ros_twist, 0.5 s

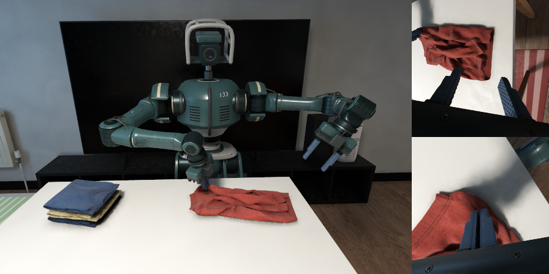R 364 -27 889, -30 20 -93, -78 51 36, 3. L 456 330 1021, -9 -50 -86, 32 81 -50, 58. Base. Camera 1196 -48 1373, -94 3 -33, 3 100 -1

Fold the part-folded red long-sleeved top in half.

right_twist: {linear: {x: 0.019, y: -0.018, z: -0.013}, angular: {x: 0.12, y: 0.28, z: -0.32}}
right_gripper: {position: 0.000}
left_twist: {linear: {x: 0.000, y: 0.000, z: 0.000}, angular: {x: 0.00, y: 0.00, z: 0.00}}
left_gripper: {position: 0.058}
cmd_vel: {linear: {x: 0.000, y: 0.000}, angular: {z: 0.000}}
